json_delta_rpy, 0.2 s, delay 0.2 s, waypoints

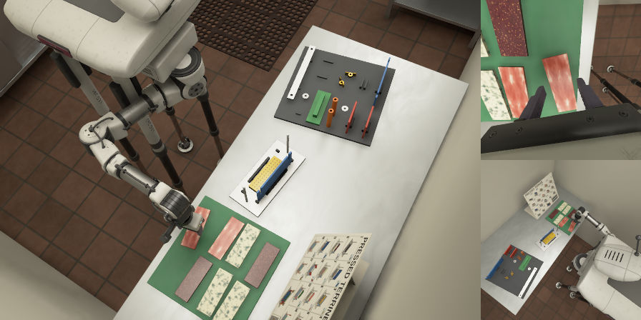R 493 -404 64, 0 -1 -100, -98 -21 0, 59. Base. Camera 964 -615 1416, -30 33 -89, 85 53 -9

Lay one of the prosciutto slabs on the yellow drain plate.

{"arm": {"position": {"x": -3.4, "y": 19.8, "z": -0.2}, "rotation": {"roll": 0.3, "pitch": 0.1, "yaw": -0.1}}, "base": {"forward": -0.4, "left": -0.4, "turn_left": 0.0}}
